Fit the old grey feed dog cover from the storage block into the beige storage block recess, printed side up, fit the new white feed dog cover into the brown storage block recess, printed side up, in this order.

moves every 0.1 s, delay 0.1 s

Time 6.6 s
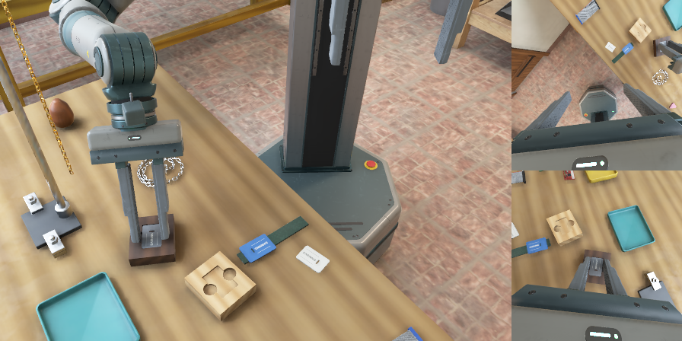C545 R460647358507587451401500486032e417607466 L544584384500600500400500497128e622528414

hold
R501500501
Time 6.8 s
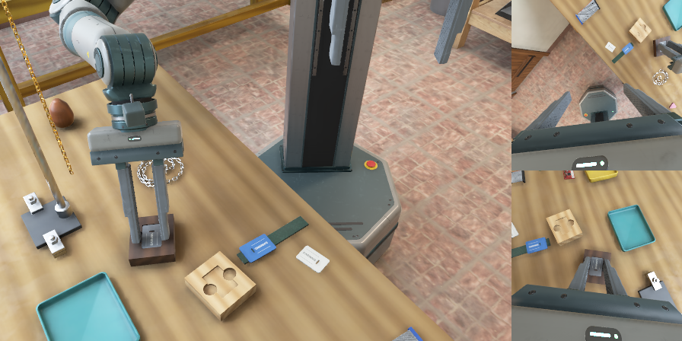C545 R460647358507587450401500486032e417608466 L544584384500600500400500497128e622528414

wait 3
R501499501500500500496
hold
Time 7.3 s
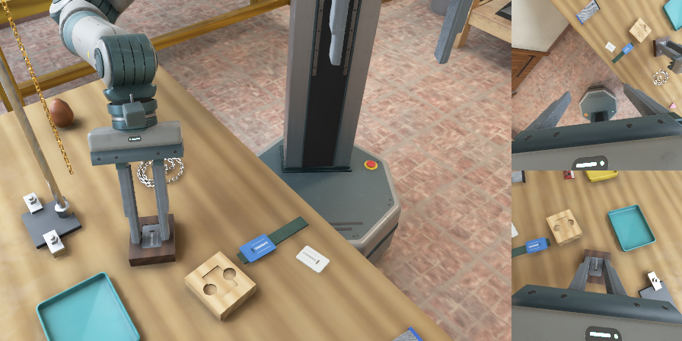C545 R460647358507587450401500486032e417608466 L544584384500600500400500497128e622528414

R501499501500500500496
hold
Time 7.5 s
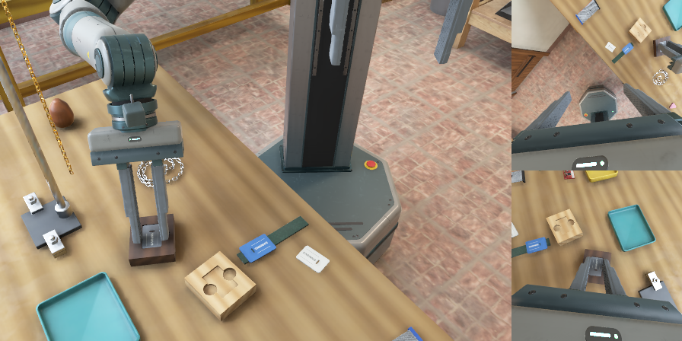C545 R460647358507587450401500486029e417608466 L544584384500600500400500497128e622528414

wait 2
R501497501
R501495501
R501492501
R501489500
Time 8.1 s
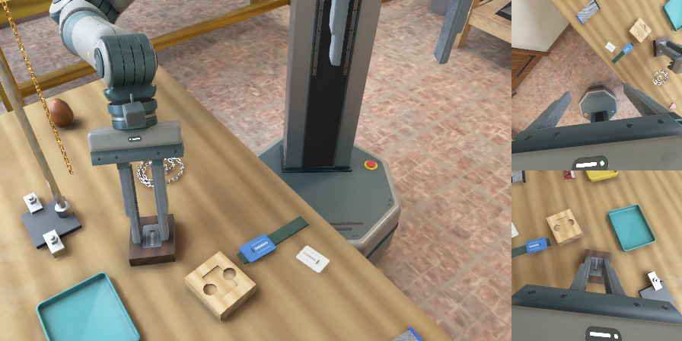C545 R460647358507587451401500486029e417607465 L544584384500600500400500497128e622528414

R504486498499496500500
R510483495499491499500
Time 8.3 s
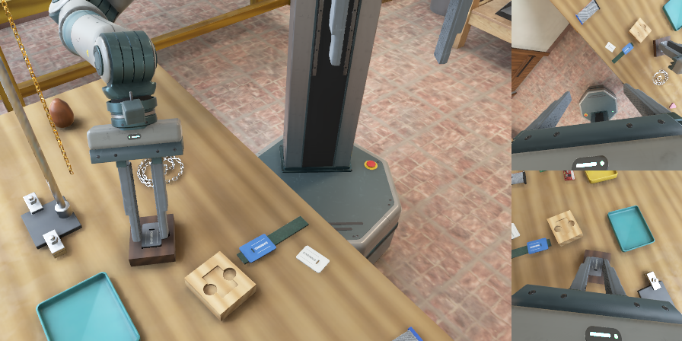C545 R460645358507587451401500486029e417607465 L544584384500600500400500497128e622528414

R519481489499484498500
R529480482499480498500
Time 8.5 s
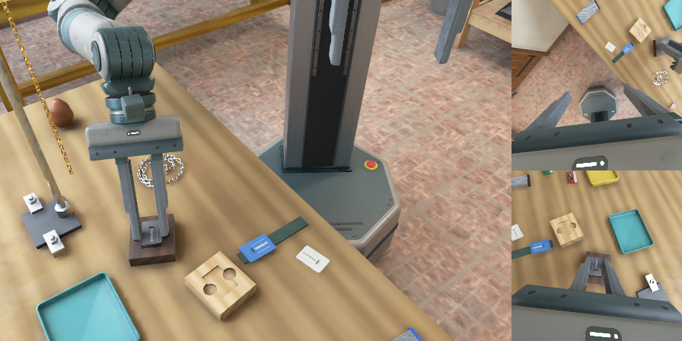C545 R461643357510586450402500480029e417606463 L544584384500600500400500497128e622528414

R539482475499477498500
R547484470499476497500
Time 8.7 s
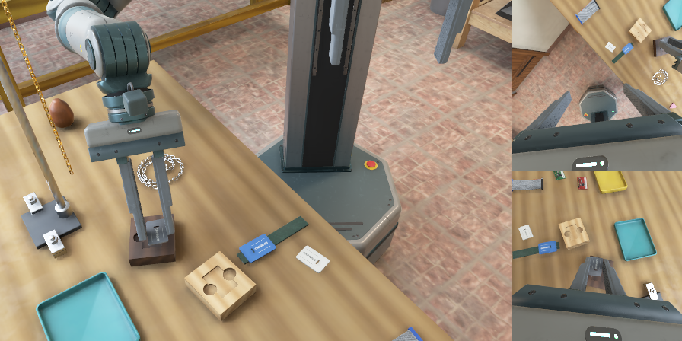C545 R466640354517586452405502469029e420605459 L544584384500600500400500497128e622528414

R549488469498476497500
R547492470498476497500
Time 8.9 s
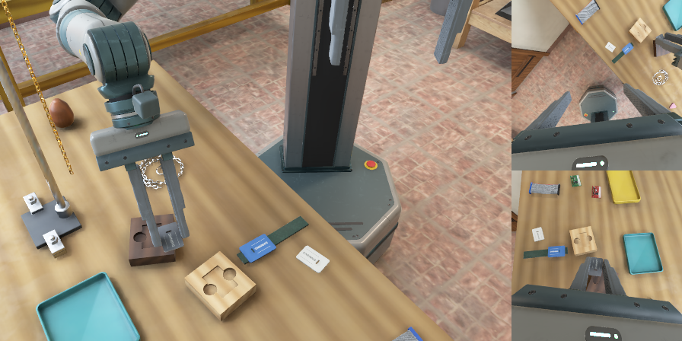C545 R474638349525586455410503456029e424604453 L544584384500600500400500497128e622528414

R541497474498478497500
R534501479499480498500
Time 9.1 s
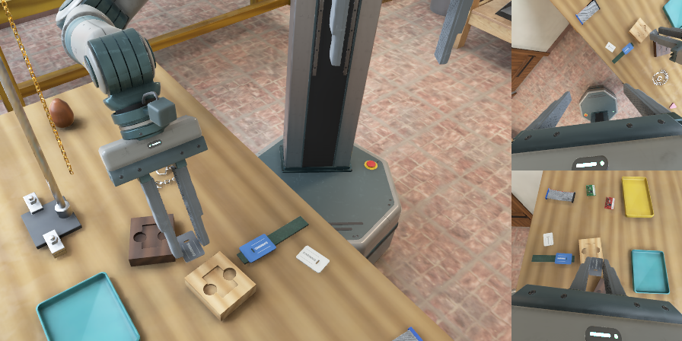C545 R481637344532585458417504445029e429604447 L544584384500600500400500497128e622528414

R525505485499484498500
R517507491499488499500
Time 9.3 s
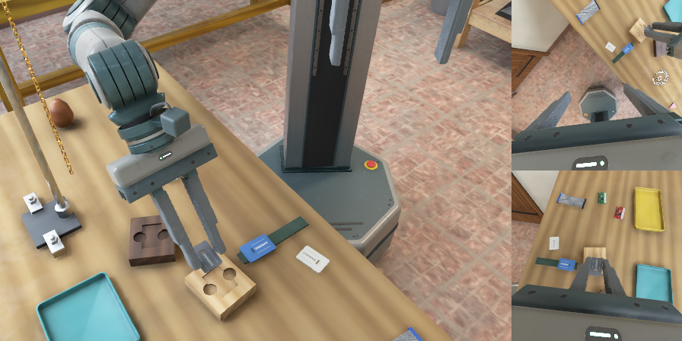C545 R486637341538584461423505436029e433603443 L544584384500600500400500497128e622528414

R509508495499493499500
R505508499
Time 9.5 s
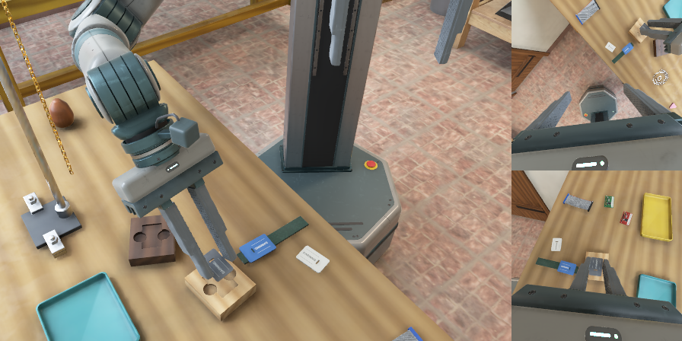C545 R489639339541584464428505431029e435604442 L544584384500600500400500497128e622528414

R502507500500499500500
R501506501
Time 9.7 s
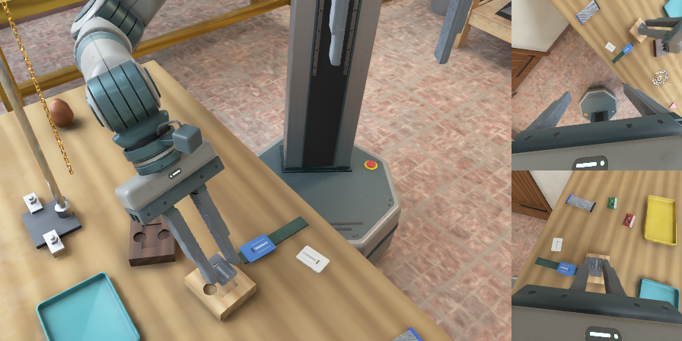C545 R489640339542583464429505430029e435604442 L544584384500600500400500497128e622528414

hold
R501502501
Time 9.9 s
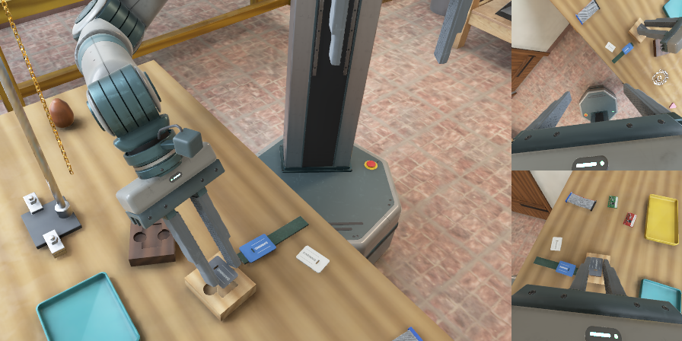C545 R489641339542584464429506430029e435604442 L544584384500600500400500497128e622528414

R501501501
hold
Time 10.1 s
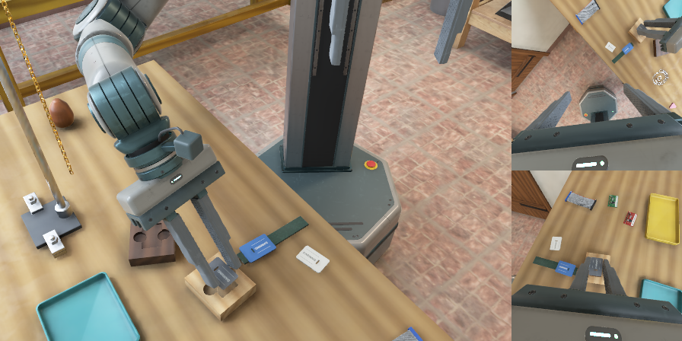C545 R489642339542584465429506430029e435605442 L544584384500600500400500497128e622528414

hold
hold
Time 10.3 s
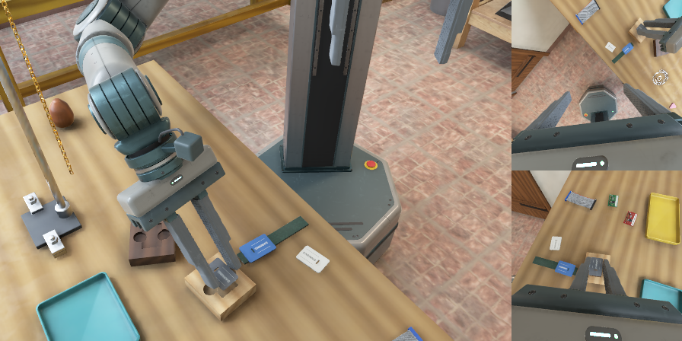C545 R489642339542584464429505430029e436605442 L544584384500600500400500497128e622528414

R501499501
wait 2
R501501501498500498500
R500503501495501495500
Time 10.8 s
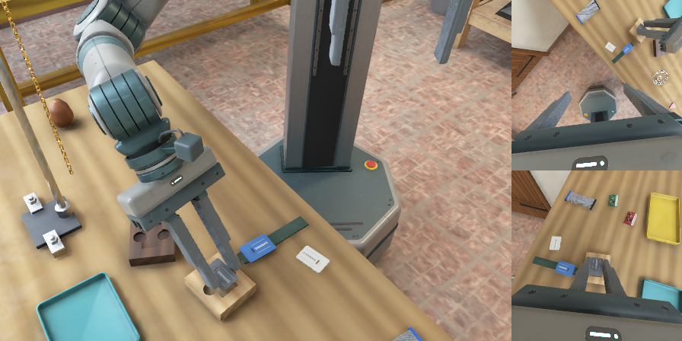C545 R489642339542584464429506430029e436605442 L544584384500600500400500497128e622528414

R500505501493501493500
R499505501492501493500
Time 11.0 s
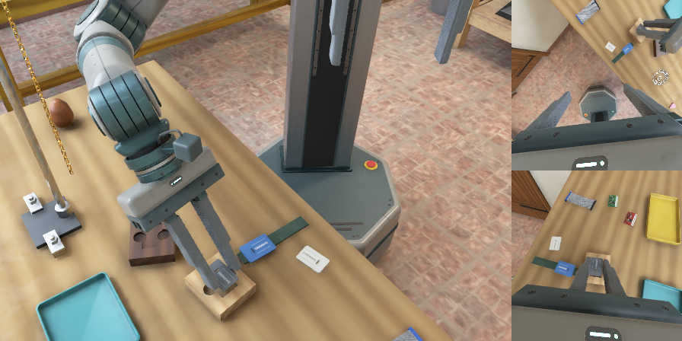C545 R489643339544582462429506430029e434607445 L544584384500600500400500497128e622528414

R500503501494501495500
hold
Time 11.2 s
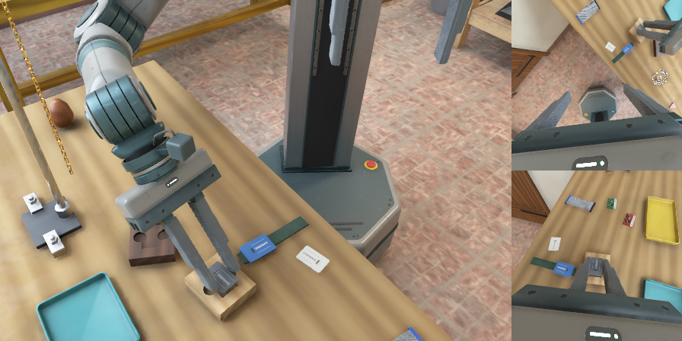C545 R489644339547578459429506430029e433609447 L544584384500600500400500497128e622528414

hold
hold
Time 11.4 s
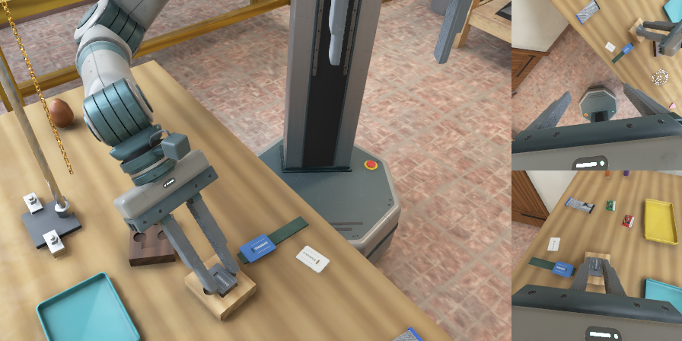C545 R489645339548577457429505430029e433610448 L544584384500600500400500497128e622528414

hold
hold
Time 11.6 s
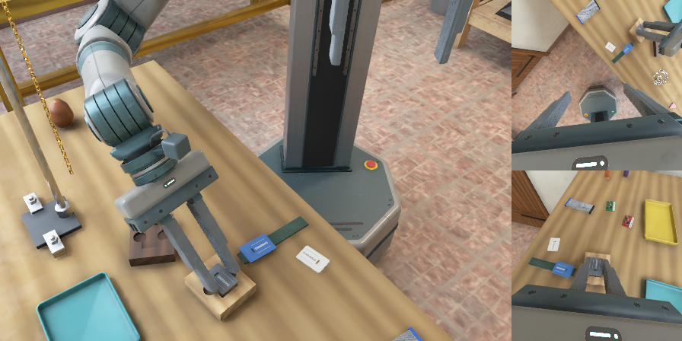C545 R489645339548576457429505430029e433610448 L544584384500600500400500497128e623528414

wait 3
R501500502
R501502502501500500500
R501503502
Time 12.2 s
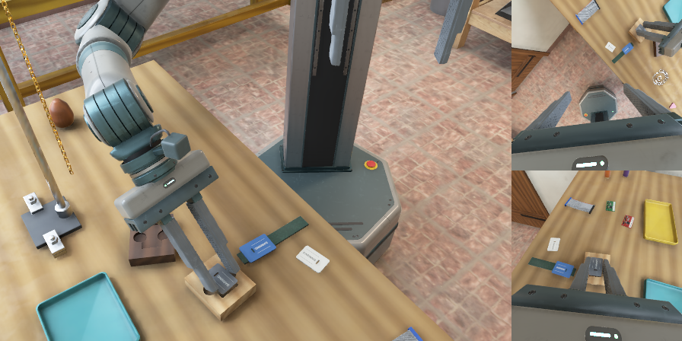C545 R489645339548576457429505430029e433610448 L544584384500600500400500497128e622528414

R501503501
R500501501
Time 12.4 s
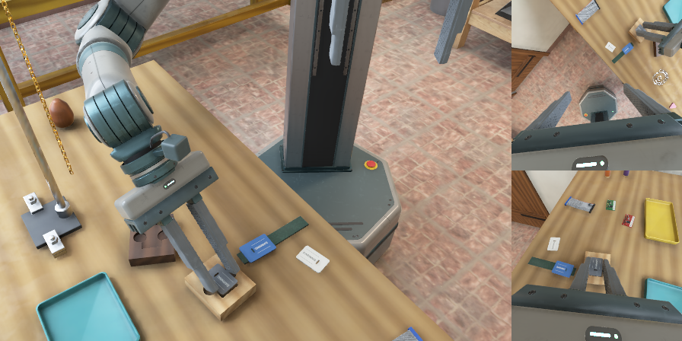C545 R489645339548577457429506430029e433610448 L544584384500600500400500497128e622528414

R499500501500500501500
R499500501500500503500
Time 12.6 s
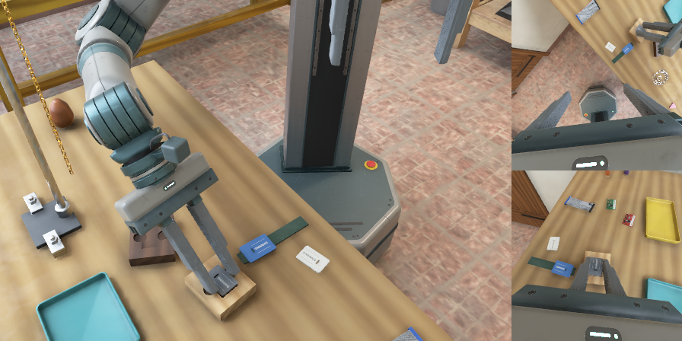C545 R489646339548577458429506430029e433610448 L544584384500600500400500497128e622528414

R499501501500500505500
R501501501500500506500
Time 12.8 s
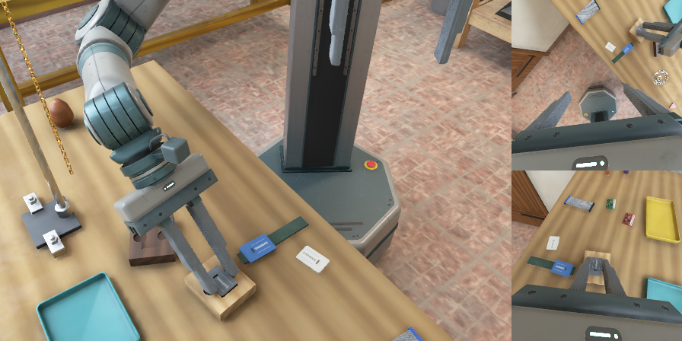C545 R488646339547578458428505430029e433610448 L544584384500600500400500497128e622528414

R502502501500500506500
hold
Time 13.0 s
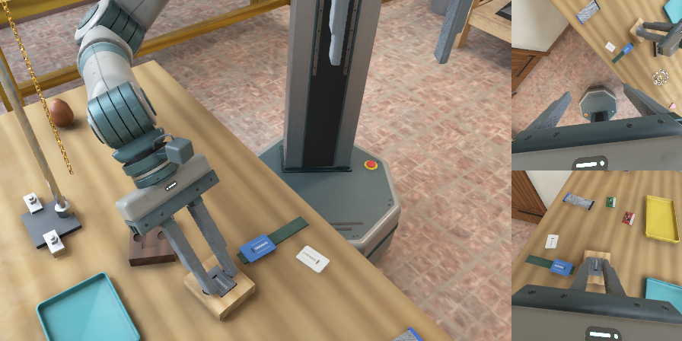C545 R488647339544579458428503430029e433609447 L544584384500600500400500497128e622528414

hold
hold
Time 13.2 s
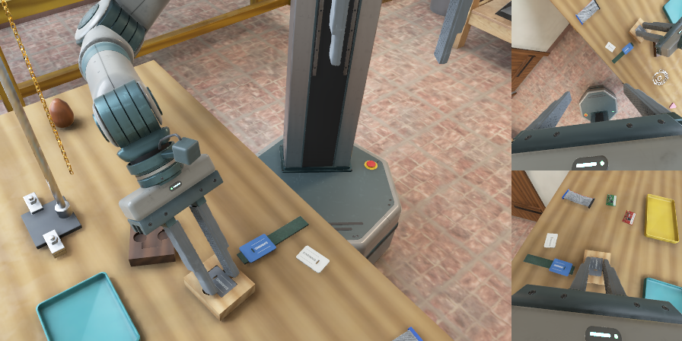C545 R489647339542580458428501430029e434609447 L544584384500600500400500497128e622528414

R501500501500500501500
hold
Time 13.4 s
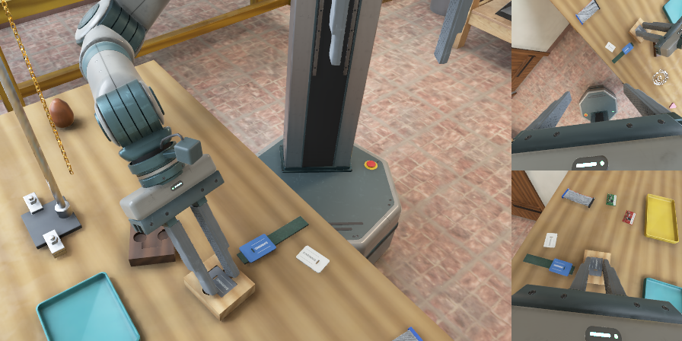C545 R489647339542580457428501430029e434609447 L544584384500600500400500497128e622528414

hold
hold
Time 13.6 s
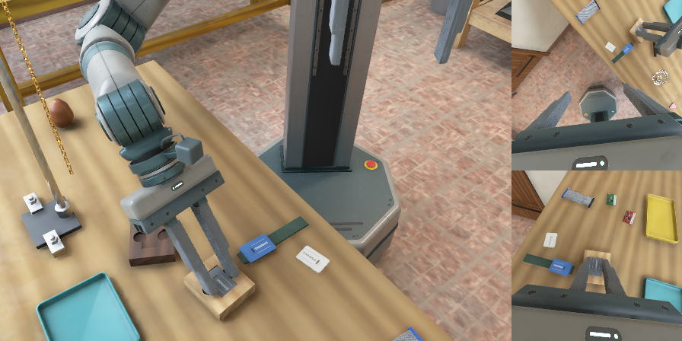C545 R489647339542580458428500430029e434609447 L544584384500600500400500497128e622528414

R501499501
R501498501
hold
R501498501500500500510
R501498501500500500503
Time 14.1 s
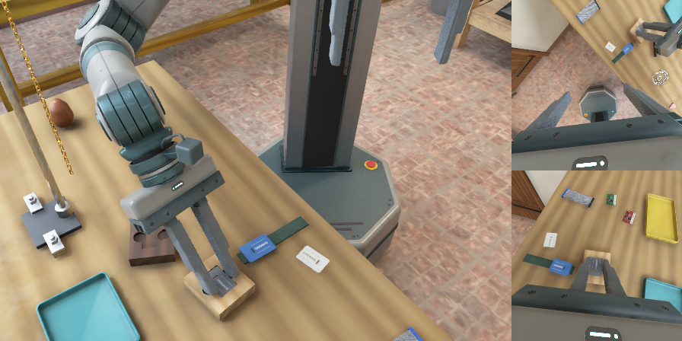C545 R489647339542580458428500430031e434609447 L544584384500600500400500497128e622528414

hold
R501497501
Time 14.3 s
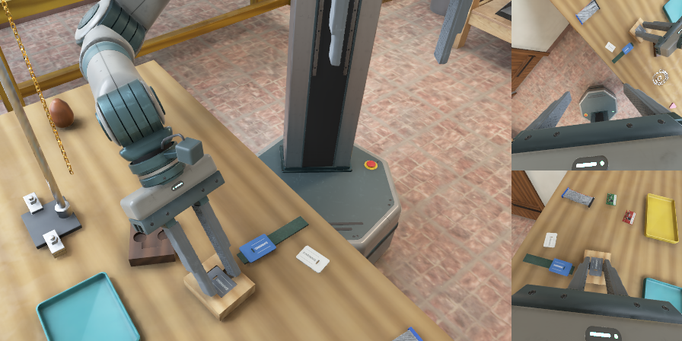C545 R489647339542580458428500430032e434609447 L544584384500600500400500497128e622528414

R501496501
R501494501
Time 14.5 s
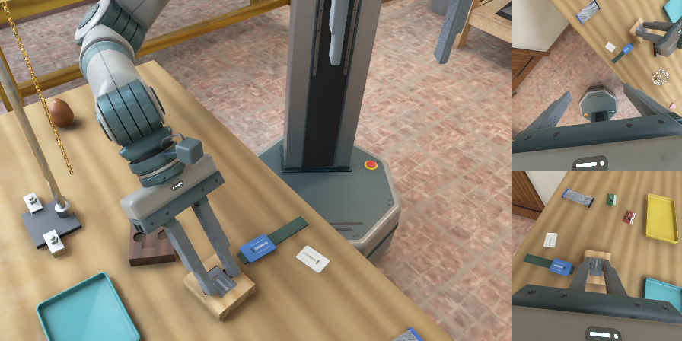C545 R489647339542580458428500430032e434609447 L544584384500600500400500497128e622528414

R501492502
R501492502
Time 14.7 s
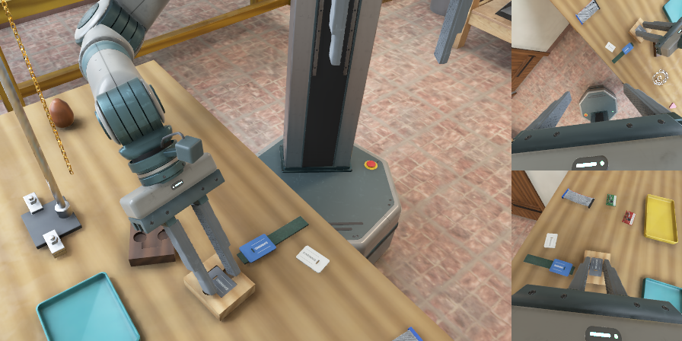C545 R489646339542580458428500430032e434609447 L544584384500600500400500497128e622528414

R501493501
R501495501
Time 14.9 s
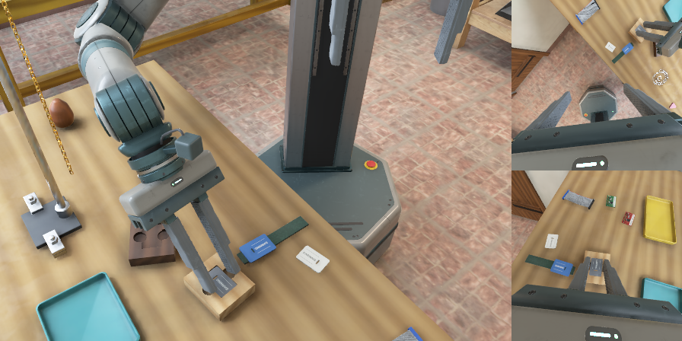C545 R489645339542580458428500430032e433608446 L544584384500600500400500497128e622528414

hold
hold
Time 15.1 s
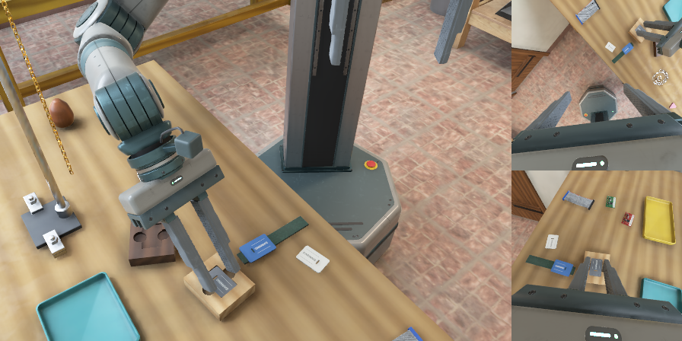C545 R489644339542580458428500430032e433608446 L544584384500600500400500497128e622528414

R506493503
R512488505501499501500
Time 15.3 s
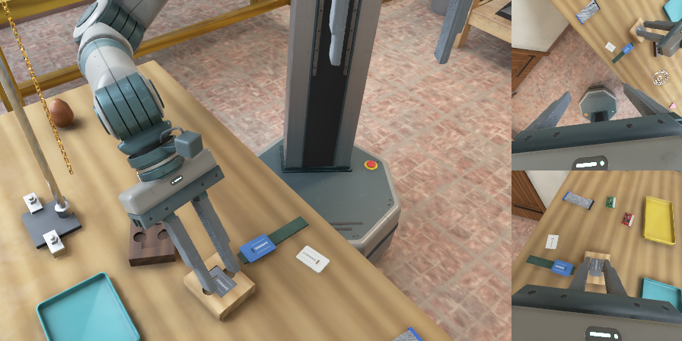C545 R489644339542580458428501430032e433608446 L544584384500600500400500497128e622528414

R524484509502498502500
R536484513502497503505
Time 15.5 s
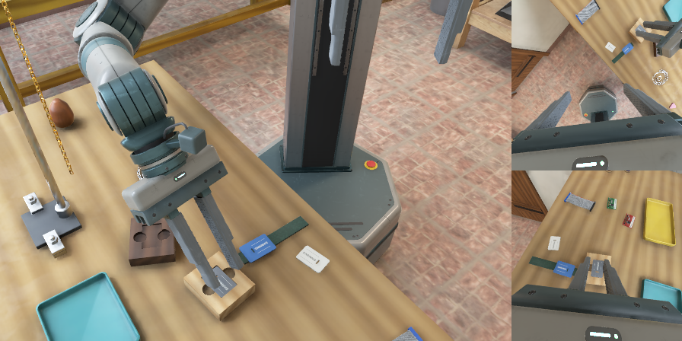C545 R492642340541581459429500430032e434607445 L544584384500600500400500497128e622528414

R550486518503496503500
R559490522503496503500
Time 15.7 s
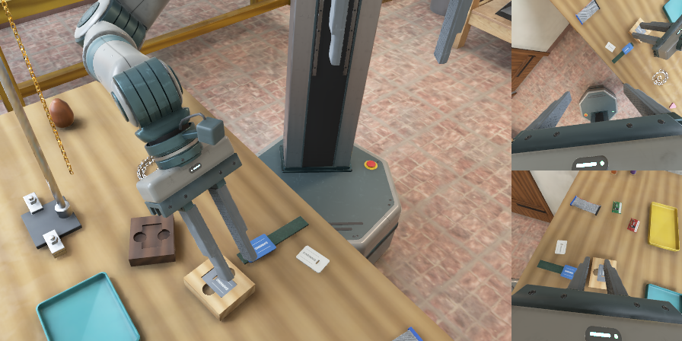C545 R498640342541582460430500428037e436607443 L544584384500600500400500497128e622528414

R562495523503496503500
R559501522503497503500
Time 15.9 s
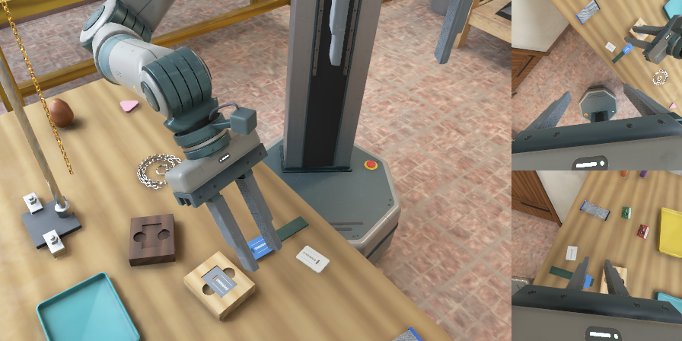C545 R508639346540584463432500427037e440608441 L544584384500600500400500497128e622528414

R550508519503497503500
R540513515502497503500
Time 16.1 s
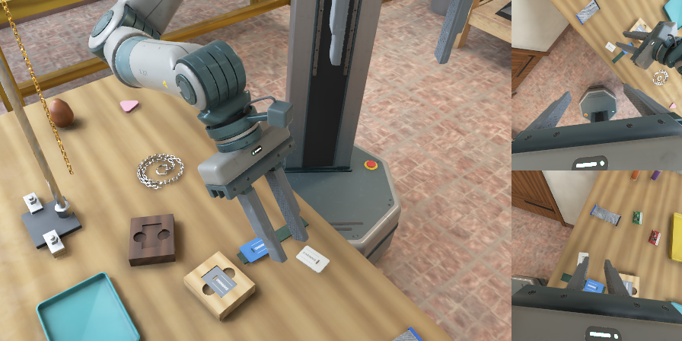C545 R517640349539585465433500426037e444609439 L544584384500600500400500497128e622528414

R528516511502497502500
R517516507502498502500
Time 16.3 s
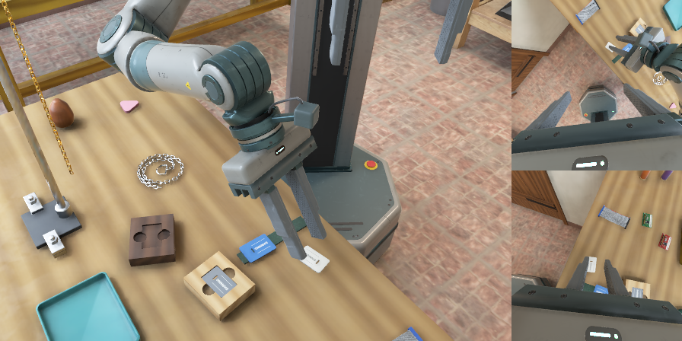C545 R522642351538586466434500425037e447610438 L544584384500600500400500497128e622528414

R509514504501499501500
R504511502
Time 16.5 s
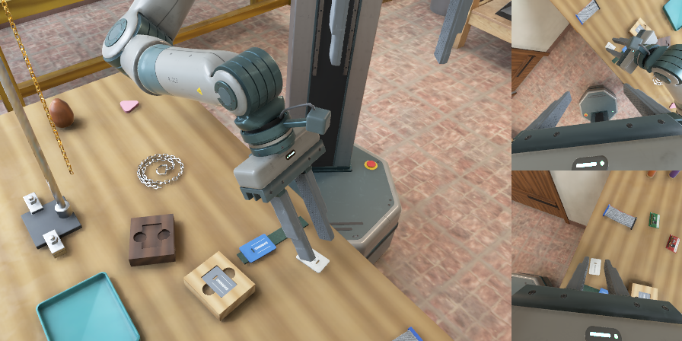C545 R524645352538587467435500424037e448611438 L544584384500600500400500497128e622528414

R502508502
R501505501
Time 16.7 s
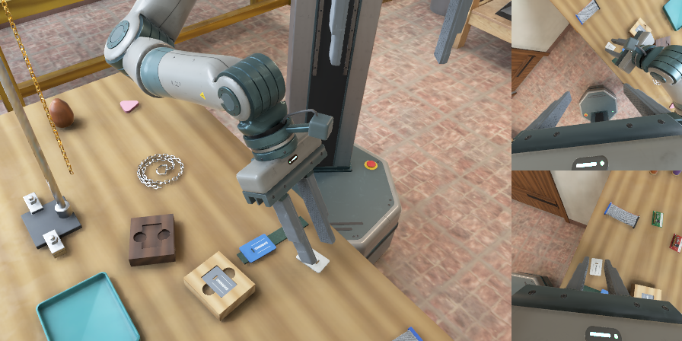C545 R524647352538587467435500424037e448612438 L544584384500600500400500497128e622528414

R501503501
R501502501
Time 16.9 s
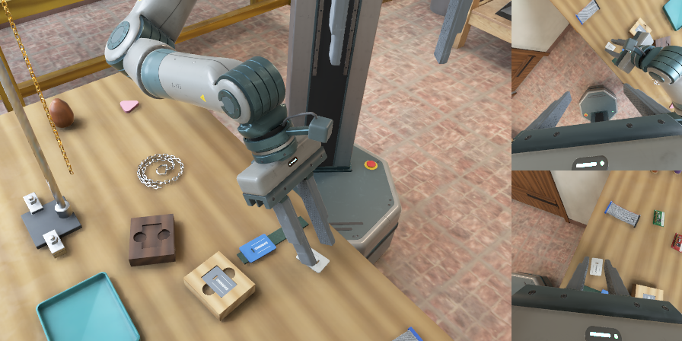C545 R524647352538587467435500424037e448613438 L544584384500600500400500497128e622528414

R501502501
hold
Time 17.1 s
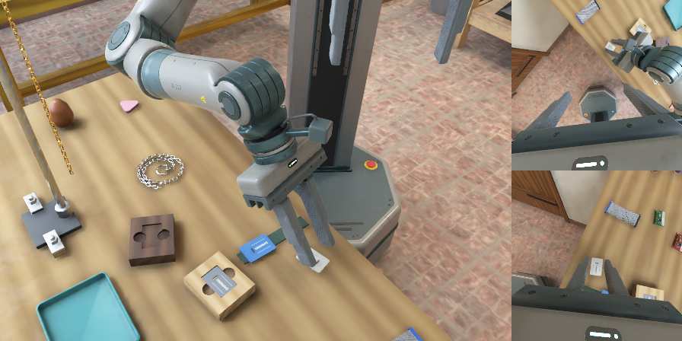C545 R524648352538587467435500424037e448613439 L544584384500600500400500497128e622528414

hold
hold
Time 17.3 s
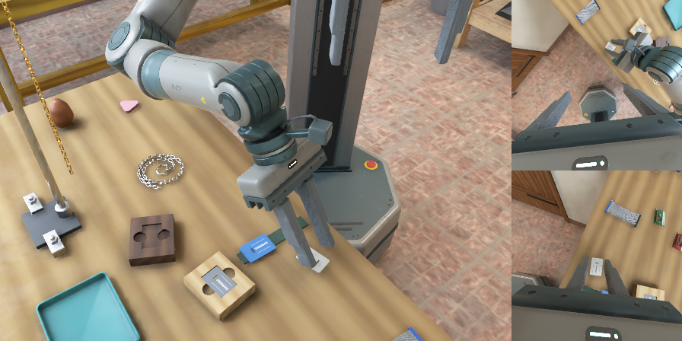C545 R524648352538587467435500424037e448613439 L544584384500600500400500497128e622528414

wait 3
R501502500
R500505500
R500506500
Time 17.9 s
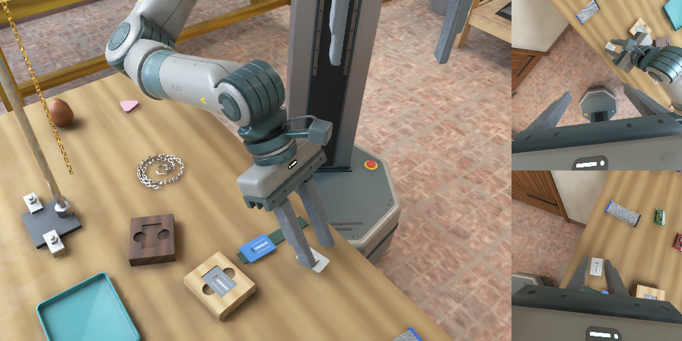C545 R524649352538587467435500424037e448613439 L544584384500600500400500497128e622528414

R500505500
R501504501
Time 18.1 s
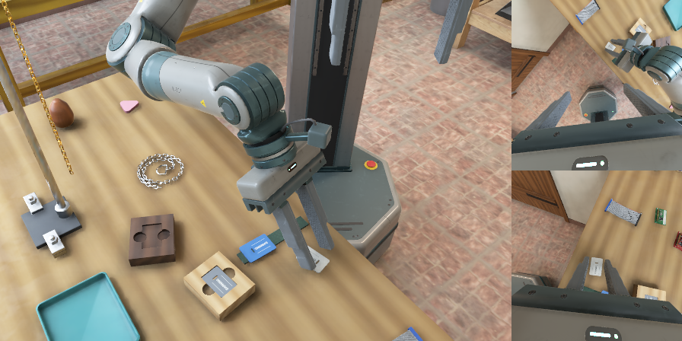C545 R524650351538587467435500424037e448614439 L544584384500600500400500497128e622528414

R501503501
R501503501
